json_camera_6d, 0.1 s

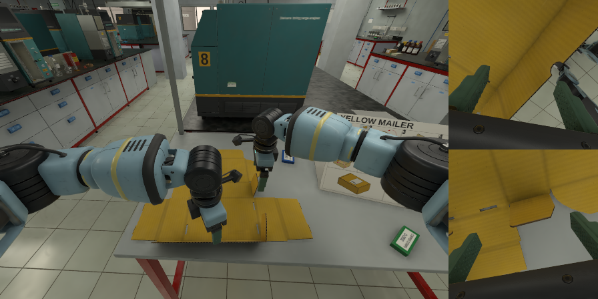R 121 88 612, -1 77 63, 2 -63 77, 110. L -38 200 466, 0 78 62, 42 57 -71, 80. Base. Camera 1393, 0 -80 -60
{"right": {"position": [0.121, 0.088, 0.612], "rotation": [-1.000, -0.021, 0.012, 0.023, -0.634, 0.773], "gripper": 0.110}, "left": {"position": [-0.038, 0.200, 0.466], "rotation": [0.908, -0.264, 0.324, 0.418, 0.566, -0.710], "gripper": 0.080}, "base": [0.000, 0.000, 0.000]}

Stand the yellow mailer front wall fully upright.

{"right": {"position": [0.121, 0.094, 0.636], "rotation": [-1.000, -0.015, 0.012, 0.019, -0.614, 0.789], "gripper": 0.110}, "left": {"position": [-0.029, 0.209, 0.453], "rotation": [0.965, -0.162, 0.207, 0.263, 0.584, -0.768], "gripper": 0.084}, "base": [0.000, 0.000, 0.000]}
